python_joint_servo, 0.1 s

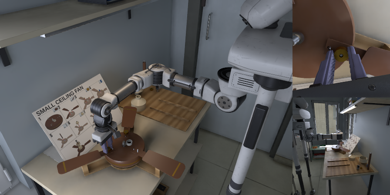R joints 7 91 -90 96 -89 90 -94, 645 347 892, 0 0 -100, -5 100 -1, 24. Torso joints 628. Base. Camera 102 836 1624, 46 -69 -55, -84 -54 -2
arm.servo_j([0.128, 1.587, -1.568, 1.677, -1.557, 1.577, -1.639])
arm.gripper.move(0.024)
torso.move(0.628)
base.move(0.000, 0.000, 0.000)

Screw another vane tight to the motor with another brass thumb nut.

arm.servo_j([0.129, 1.591, -1.570, 1.683, -1.559, 1.573, -1.104])
arm.gripper.move(0.000)
